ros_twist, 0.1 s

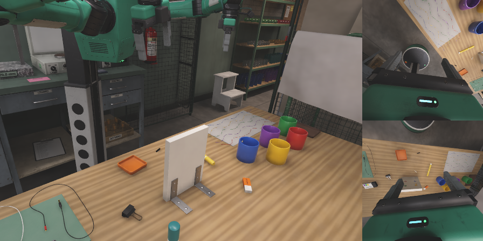R 385 -483 397, 8 22 -97, 40 89 24, 110. L 610 -36 362, 0 0 -100, 0 -100 0, 110. Camera 544 -1176 507, -9 90 -43, 99 13 7

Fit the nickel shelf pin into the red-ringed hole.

right_twist: {linear: {x: 0.023, y: -0.032, z: -0.062}, angular: {x: 0.59, y: 0.02, z: -1.02}}
right_gripper: {position: 0.110}
left_twist: {linear: {x: 0.000, y: -0.001, z: 0.000}, angular: {x: 0.00, y: 0.00, z: 0.00}}
left_gripper: {position: 0.110}
